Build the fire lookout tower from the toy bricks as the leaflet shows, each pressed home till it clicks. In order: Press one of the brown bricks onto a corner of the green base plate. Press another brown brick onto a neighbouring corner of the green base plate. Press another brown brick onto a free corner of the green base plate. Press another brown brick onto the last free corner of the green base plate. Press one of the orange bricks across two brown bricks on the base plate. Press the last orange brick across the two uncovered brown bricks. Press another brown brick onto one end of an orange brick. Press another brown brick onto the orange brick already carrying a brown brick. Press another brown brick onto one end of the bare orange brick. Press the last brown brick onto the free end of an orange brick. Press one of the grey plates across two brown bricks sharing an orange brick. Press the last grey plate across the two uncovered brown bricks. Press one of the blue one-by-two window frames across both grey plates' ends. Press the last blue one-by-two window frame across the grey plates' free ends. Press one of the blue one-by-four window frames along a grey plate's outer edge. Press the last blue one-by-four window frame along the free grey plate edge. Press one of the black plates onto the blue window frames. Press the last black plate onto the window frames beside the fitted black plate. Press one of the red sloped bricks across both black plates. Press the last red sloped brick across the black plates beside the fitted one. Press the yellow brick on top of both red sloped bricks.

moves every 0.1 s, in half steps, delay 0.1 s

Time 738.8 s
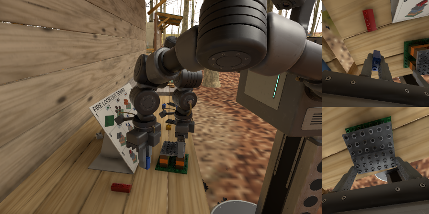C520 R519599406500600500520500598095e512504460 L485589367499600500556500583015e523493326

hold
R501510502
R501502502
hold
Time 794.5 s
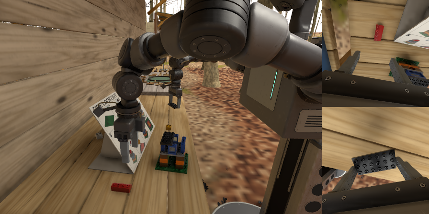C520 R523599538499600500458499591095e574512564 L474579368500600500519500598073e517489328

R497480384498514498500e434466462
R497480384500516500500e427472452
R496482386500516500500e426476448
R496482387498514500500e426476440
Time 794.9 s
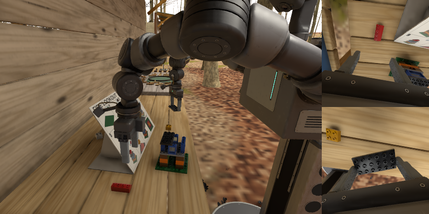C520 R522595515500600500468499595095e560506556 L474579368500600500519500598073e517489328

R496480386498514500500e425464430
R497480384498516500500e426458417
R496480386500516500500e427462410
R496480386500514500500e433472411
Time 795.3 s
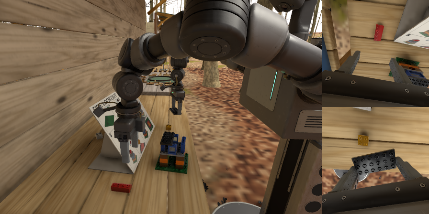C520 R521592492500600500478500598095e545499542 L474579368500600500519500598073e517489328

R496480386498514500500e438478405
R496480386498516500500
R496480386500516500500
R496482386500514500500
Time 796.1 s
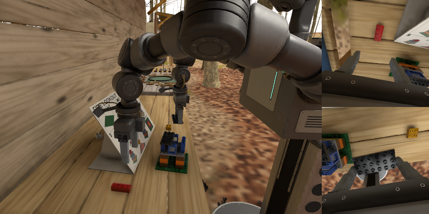C520 R520584446500600500499500600095e524491501 L474579368500600500519500598073e517489328

R496484386500514500500
R496486387500514502500
R497494394500514502500
R499502404498514500500
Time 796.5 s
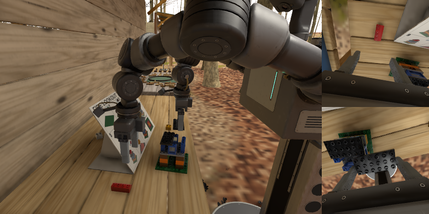C520 R519580422500600501509499600095e521489479 L474579368500600500519500598073e517489328

R498516431498512500500e502512433
R497526459498510502500
R499522484
hold
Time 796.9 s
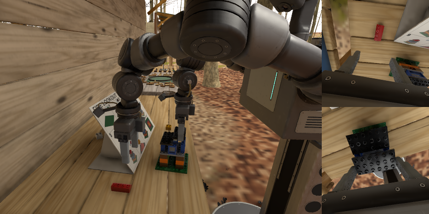C520 R518583407500600500518500598095e521492464 L474579368500600500519500598073e517489328

R500500502500500500500
hold
hold
R502500498
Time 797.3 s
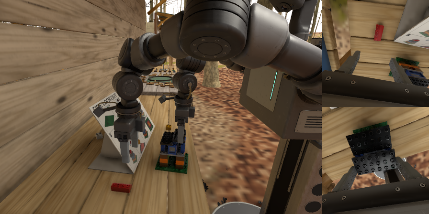C520 R518584407500600500519500598095e521493464 L474579368500600500519500598073e517489328

R504502499
R502510498
R502516500500500498500
R500518500
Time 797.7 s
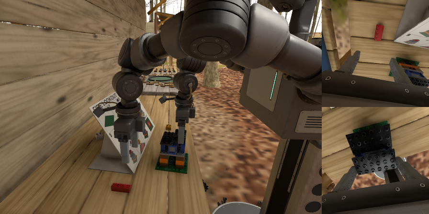C520 R519585406500600500519500598095e521493464 L474579368500600500519500598073e517489328

R498514502
hold
R497502504
R500500502
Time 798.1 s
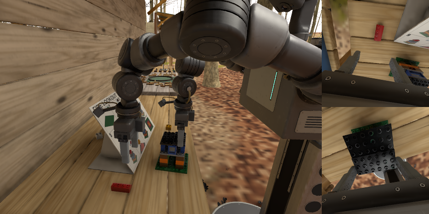C520 R518588407501600500519500598095e520495463 L474579368500600500519500598073e517489328

hold
R502502498
R501502496
hold
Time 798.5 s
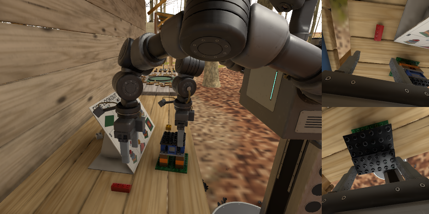C520 R518588407500600500519500598095e520496463 L474579368500600500519500598073e517489328

R498504498
R500512500
R500522502
R502524502
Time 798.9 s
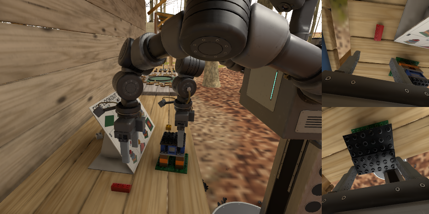C520 R518588406500600500519500598095e520496463 L474579368500600500519500598073e517489328

R502518502
R500510502
R500504502
hold
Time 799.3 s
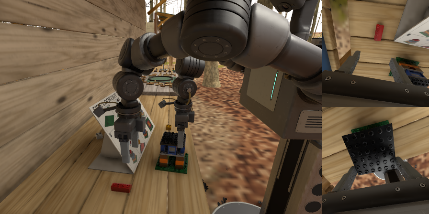C520 R518589406500600500519500598095e520496463 L474579368500600500519500598073e517489328

hold
hold
R500500500500500500500
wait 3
R500500500500500500510
hold
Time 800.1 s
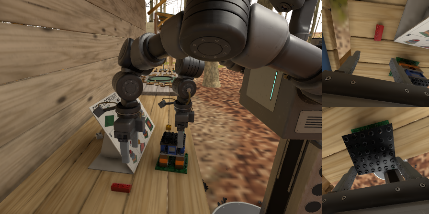C520 R518589406500600500519500598095e520496463 L474579368500600500519500598073e517489328

hold
hold
R500492502 L503494505
R501474506 L511478518
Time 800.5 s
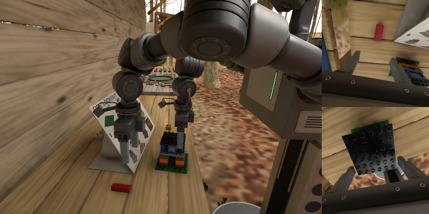C520 R518589406500600500519500598105e520496463 L474579368500600500519500598073e517489328

R499458518 L521460532
R493456541 L528442546
R488462557 L533436553
R488476557 L531438552
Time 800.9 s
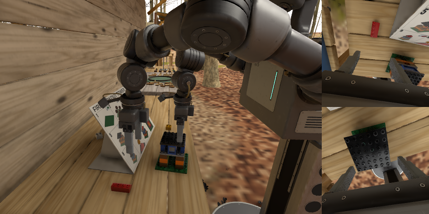C520 R517582410500600500519500598105e521492468 L477572373500600500519500598073e519484330

R493486541 L526446545e519454530
R496494520502500500500 L520456534e519454528
L516470523e515466521
L510484512
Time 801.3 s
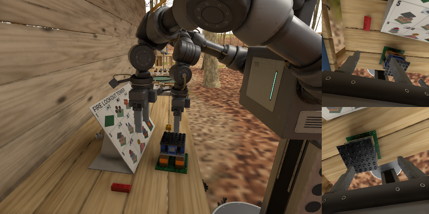C520 R516579419500600500519500598105e521489476 L483561383500600500519500598073e522475336

R500500500
L498500500
hold
hold
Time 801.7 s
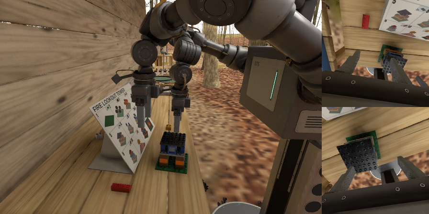C520 R516579419500600500519500598105e521489476 L484559384500600500519500598073e523473337

B501500495
B503500483
B505500469
L499502506 B507500455
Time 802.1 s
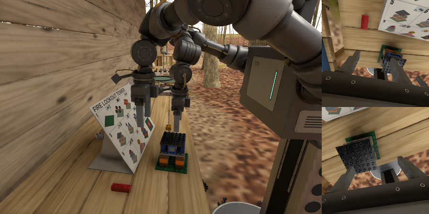C520 R516579420500600501521500598105e522489478 L483559386500600500520500598073e521474339

R499502506 B508500445
B510499435
R502500502 L500498502 B511499429
B511499426
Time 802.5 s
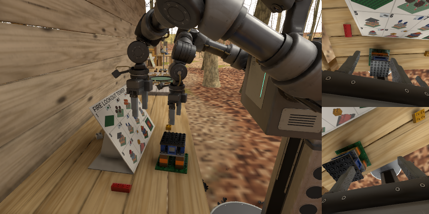C520 R515579439500600500536500593105e530489494 L478559410500600500536500593073e507474357

R500500502 L500500502 B511499425
B511499426
B511499431
B510499437
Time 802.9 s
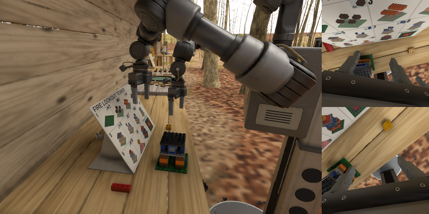C520 R519579464500600500556500583105e546489514 L476559444500600500555500583073e494474386

B509499446
B506500459
L499498496 B504500472
R500498496 L500498494 B502500485
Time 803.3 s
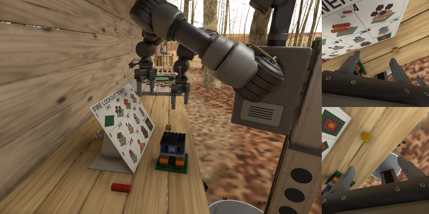C520 R525579481500600500568500573105e560489526 L480559469500600500568500573073e487474408

R498498494 L499498494 B501500499
B500500512
B500500524
R499500498 L498500496 B500500535
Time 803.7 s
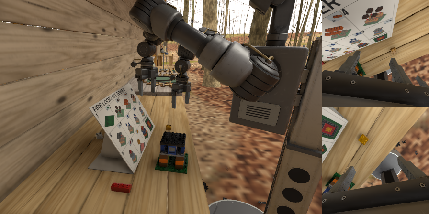C520 R525579482500600500569500572105e561489527 L480559470500600500569500572073e487474410

B500500544
B500500553
R501500497 L499500498 B500500562
B500500569
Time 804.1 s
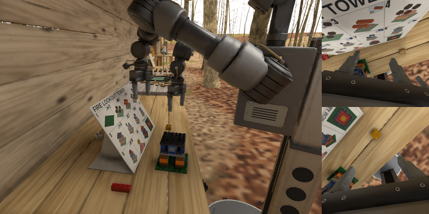C520 R518579470500600500560500580105e548489519 L474559453500600500560500580073e488474394

R499500496 B500500574
R499498496500498500500 B500500576
L502498498 B500500579
B500500580
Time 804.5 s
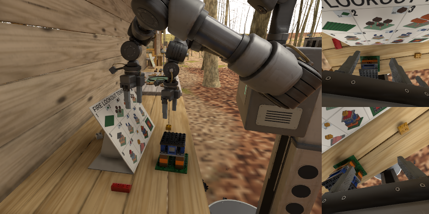C520 R508579448500600500541500591105e527489502 L469559422500600500541500591073e496474367

B500500579
B500500575
B500500570
R500500502 B500500564
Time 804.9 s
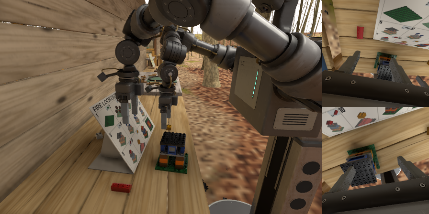C520 R504579422500600500518500598105e509489480 L472559388500600500519500598073e511474341

B500500557
L499500502 B500500548
R501500503 L499500502 B500500538
L499500504 B500500527
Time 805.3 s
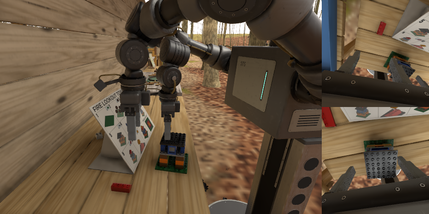C520 R504579403500600500501500600105e500489461 L479559363500600500501500600073e525474324

R500500504 B500500517
R498500504500502500500 L500500506
hold
R499500502 L499500502
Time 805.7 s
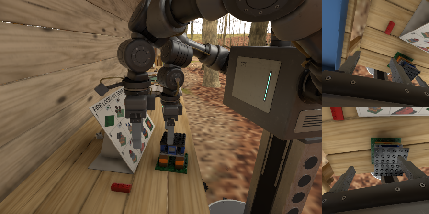C520 R505579398500600500495500600105e497489455 L482559356500600500496500600073e530474320

hold
hold
R500470500500504500477e514462504 L499504502500492500508
R500438504500510500500e524436510 L497508503500484500500
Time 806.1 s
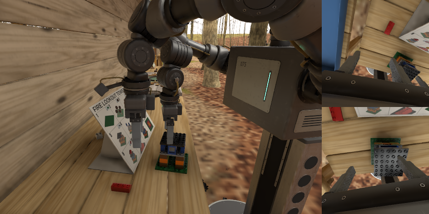C520 R505579398500600500496500600105e497489455 L482559357500600500496500600073e530474320

R500406509500512500500e530422522 L496510505500480500500
R503394519500512500500e536416533 L496512505500480500500
R502390536500514500500e542408549 L493514506500480500500
R501398553500514500500e539420565 L493516506500480500500
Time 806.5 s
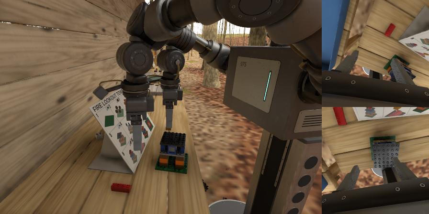C520 R505563400500600500503500600082e503474459 L481561358500600500484500599081e529476321

R500418576500512500500e529444584 L492518508500480500500
R496440594500512500500e521466598 L490520509500480500500
R492462610501512498500e523472608 L489522510500480500500
R488480614501512498500e529476609 L489522510500480500500
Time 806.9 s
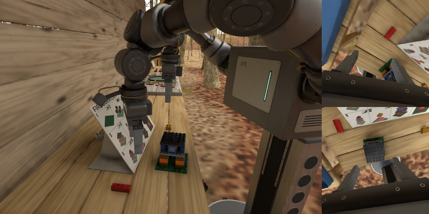C520 R505545414499600500513500599082e509462475 L479565359500600500470500595081e527479322

R484494617501512498500e525488609 L490524509500480500500
R481502616500512500500e519506606 L489524506499480502500
R474506615500514500500e519516602 L489524506499480502500
R471506614502514501500e529510593 L490526509500480500500
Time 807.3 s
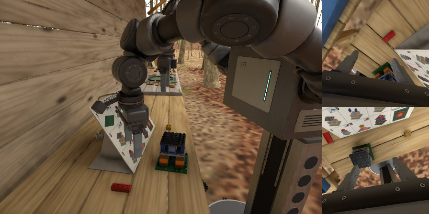C520 R502543438500600500521500598082e514459498 L477569360500600500456500590081e524483324

R466506614502512501500e538504584 L488524508500480500500
R465504611502512501500e536508579 L488524508500480500500
R462504612500512500500e530520576 L491524507500480500500
R458506613500512500500e526526570 L490526509500480500500
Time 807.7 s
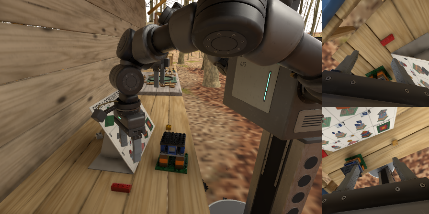C520 R495544460500600500530500595082e521462516 L475574362500600500444500583081e522487326

R454506611502512501500e524526560 L490526509500480500500
R453506608502514501500e522526551 L488524508500480500500
R451504608502514501500e519524543 L489526506502480501500
R448506606502514501500e518512529 L489526506501480503500
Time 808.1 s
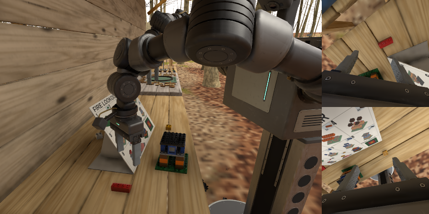C520 R486545483500600499538500592082e526467530 L472580364500600500433501574081e519492328

R446506605502512501500e513502514 L490524509500480500500
R441504605502512501500e505504509 L490524509500480500500
R438504604502512501500e493508501 L490526509500480500500
R435506600502514501500 L488526508500480500500
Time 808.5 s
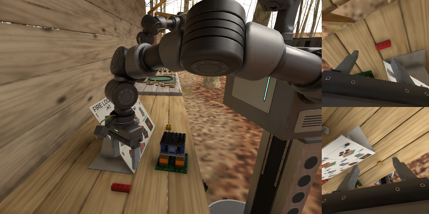C520 R476547504501600499546500589082e529469535 L470585365500600500423500564081e518497331

R428510595502514501500 L488526508500480500500
R425514592504512502500 L491526507500480500500
R422528584504512502500 L491526507500480500500
R423544573501512503500 L491524505500480500500
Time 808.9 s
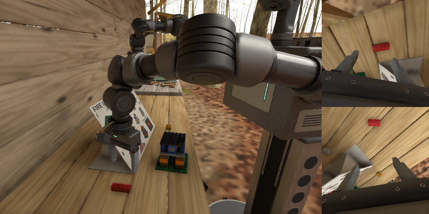C520 R463549524501600499554500584082e523473532 L468590367500600500415500552081e516502333

R432568558501512503500 L491524505500482500500
R444588543502512501500e440582472 L491522507499482502500
R459604530502512501500 L493520506499480502500
R468614519502514501500 L494518504500480500500
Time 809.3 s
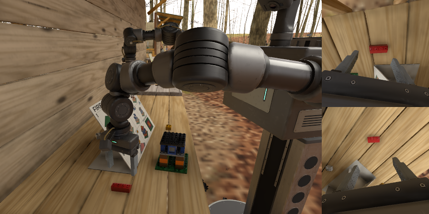C520 R449561537501600499561500579082e510486525 L466595368500600500408500540081e515506336

R477616512501514503500 L494518504500480500500
R483616508501512503500e480586502 L496518505500480500500
R489612504501512503500 L497516503500480500500
R493604501500512500500 L497516503500480500500
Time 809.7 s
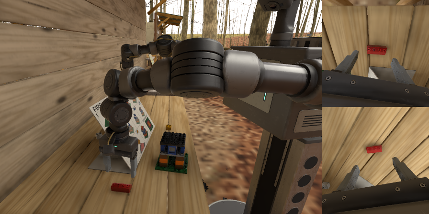C520 R445584541500600500568500573082e504503524 L465599369500600500404500527081e514510338

R496584500500510500500 L497520501500484500500
R498562499499508502500 L497522501500488500500
R498532499
R500510500 L500506500
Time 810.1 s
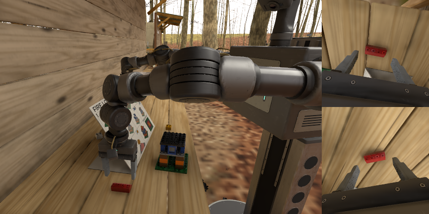C520 R444602541501600500573500568082e502516523 L464603370500600500401500515081e514514339

hold
hold
hold
hold
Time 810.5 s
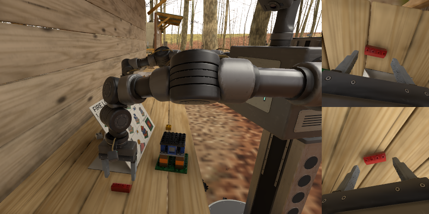C520 R444604541500600500574500568082e502517524 L464604370500600500401500515081e514514340

R500526500 L500526500
R497552501503500499500 L500550500
R497560501 L500560500
R496548498 L500548500
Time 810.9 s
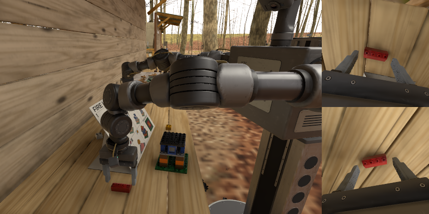C520 R443610541500600501574499568082e501520522 L464610370500600500401500515081e513518341

R500524500 L502526501
R503508499
hold
hold
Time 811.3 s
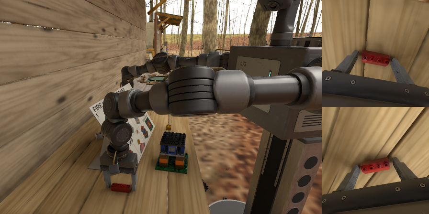C520 R443615541500600501574499568082e500525520 L464615370500600500401500515081e513522342

hold
R500498500500500500460 L500500500502500501460
R500498500500500500460 L501500498502500501460
R500498500500500500460 L501500498500500500460
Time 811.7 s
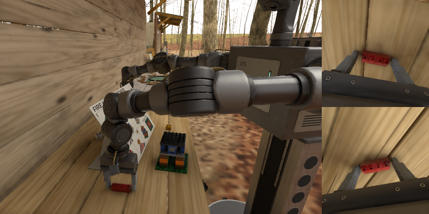C520 R443615541500600501574499568071e500525521 L464615370500600500401500515081e513522341

R500500500500500500460 L500500500
R500500500500500500490 L499500502500500500460
R500500500500500500490 L500500500500500500490
R500484500500502500490 L504486500500500500490
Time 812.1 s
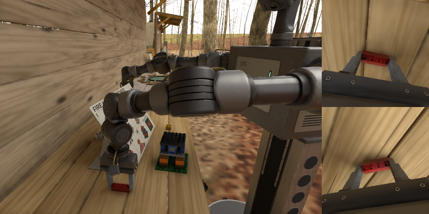C520 R443615541500600501574499568063e500525520 L464615370500600500401500515063e513522341

R500458500500504500500 L513462501500500500490
R501426498499508502500 L526440505
R503400499500510500500 L546430509e507442457
R505384498500512500500 L556434511e510434461
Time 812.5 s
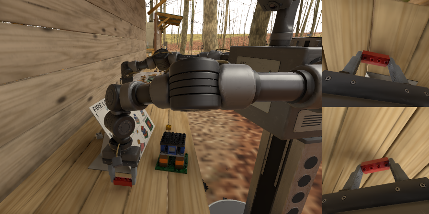C520 R443605541500600501576500565063e501520522 L467607371500600500401499515062e514518337

R506382496500514500500 L551448509e511444470
R509384493498514499500 L535468504e507466483
R516386489499514497500
R526390481501514498500
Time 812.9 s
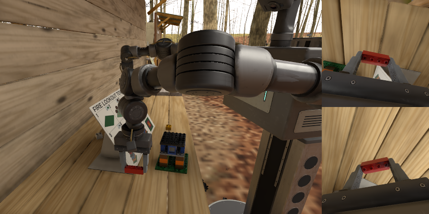C520 R444581540499600500582500557063e504505524 L476597372500600500401500515062e516507331

R541396472501514498500 L500500500
R559412460500514500500
R574436445498514499500
R582458431498514499500
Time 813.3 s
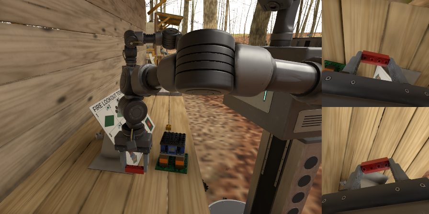C520 R453562534500600501587500549063e512490530 L476597372500600500401500515062e516506331

R581476419498514499500
R576488411498514499500e545468526
R574492405499514497500e532468512
R572494403499514497500e519474502
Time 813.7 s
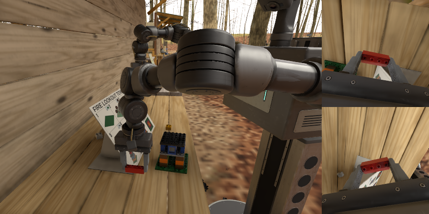C520 R469557518499600501592500540063e525482540 L476597372500600500401500515062e516507331

R567494400498514499500e506486496
R562496396498514499500e497484486
R559496395498514499500e493468471
R557496394499514497500e487462460
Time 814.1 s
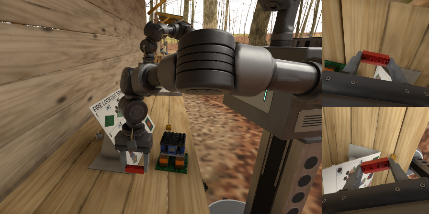C520 R482556498499600501595501531063e527477539 L476597372500600500401500515062e516507331

R558494392499514497500e481464453
R556494391498514499500e475470446
R552496390496512498500e472472440
R550496389496512498500e467476431
